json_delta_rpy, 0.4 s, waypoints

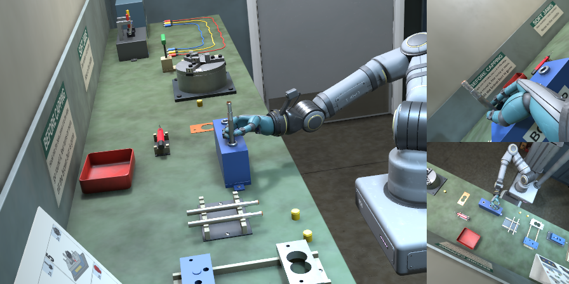R 452 -115 120, 59 80 7, 81 -59 -2, 9, tips 13 27 105, 18 47 106, 3 48 106. Base. Camera 540 1124 685, -3 -90 -42, -99 9 -11

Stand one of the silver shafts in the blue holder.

{"arm": {"position": {"x": -0.2, "y": -0.2, "z": 0.1}, "grip": 0.21, "thumb": {"thumb_x": -0.1, "thumb_y": -4.6, "thumb_z": 0.0}, "index": {"index_x": -0.6, "index_y": 5.6, "index_z": 0.1}, "middle": {"middle_x": 0.0, "middle_y": 5.5, "middle_z": 0.1}}}
